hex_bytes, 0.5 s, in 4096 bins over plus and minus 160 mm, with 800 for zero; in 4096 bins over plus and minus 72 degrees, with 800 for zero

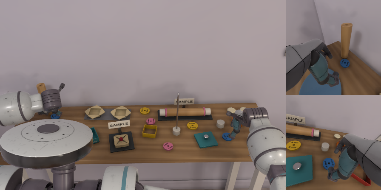R 410 965 998, -24 97 11, 37 -1 93, 38, tips 22 18 143, 22 98 145, 9 54 93. L -516 921 1114, 10 91 41, 97 0 -25, 38, tips 23 -18 143, 22 -98 145, 9 -54 93. Camera 1015, -2 59 81, 100 3 0

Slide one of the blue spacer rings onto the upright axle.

803801801800800800AEB80080080080080080080080080091E6C0ABA88B7FA6EDAE1800800800800800800800800800
